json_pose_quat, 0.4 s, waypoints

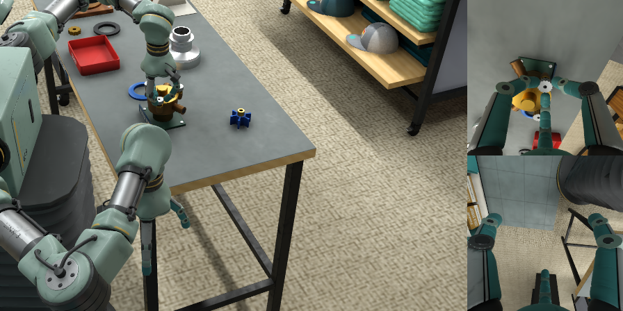R 386 -235 190, 0 0 -100, 0 100 0, 142, tips 0 -82 147, 71 41 147, -71 41 147. L 369 366 111, 0 0 -100, -45 -89 0, 25, tips 0 21 146, 17 -9 146, -19 -10 146. Base. Camera 478 -1132 1162, 6 76 -64, 100 -3 5
{"right": {"position": [0.386, -0.235, 0.190], "rotation": [0.001, 0.000, -1.000, 0.000], "gripper": 0.142, "thumb": [0.000, -0.082, 0.147], "index": [0.071, 0.041, 0.147], "middle": [-0.071, 0.041, 0.147]}, "left": {"position": [0.369, 0.366, 0.111], "rotation": [0.000, 0.973, -0.232, 0.000], "gripper": 0.025, "thumb": [0.000, 0.021, 0.146], "index": [0.017, -0.009, 0.146], "middle": [-0.019, -0.010, 0.146]}, "base": [0.000, 0.000, 0.000]}

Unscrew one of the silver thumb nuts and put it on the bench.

{"right": {"rotation": [0.000, 0.000, -1.000, 0.000]}, "left": {"position": [0.369, 0.366, 0.107], "rotation": [-0.001, 0.895, -0.446, 0.003], "gripper": 0.007, "thumb": [0.000, 0.017, 0.146], "index": [0.015, -0.009, 0.146], "middle": [-0.015, -0.008, 0.146]}}
